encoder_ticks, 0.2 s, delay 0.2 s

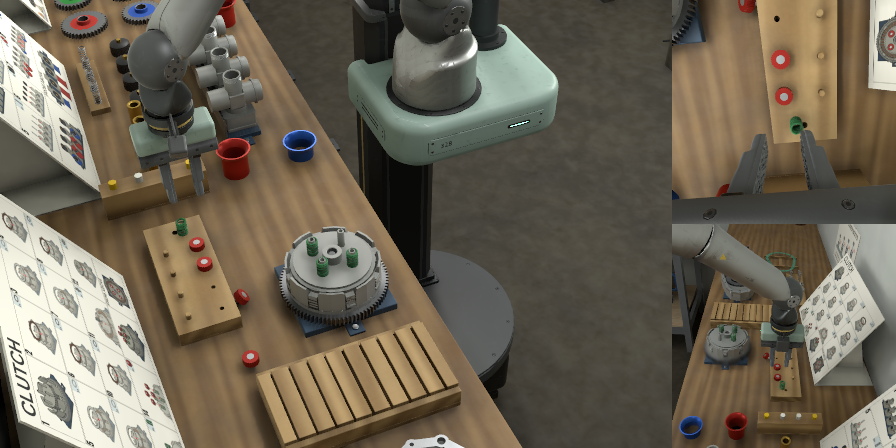R joints 80 27 11 102 -6 52 -66, 205 -479 120, 0 0 -100, 0 -100 0, 29. Torso joints 484. Base. Camera 1284 -608 1024, -69 23 -68, 36 93 -5
2954,2350,2172,3213,1980,2636,1298,29,484,0,0,2048

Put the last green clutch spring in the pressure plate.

2978,2401,2176,3213,1959,2586,1290,29,483,0,0,2048
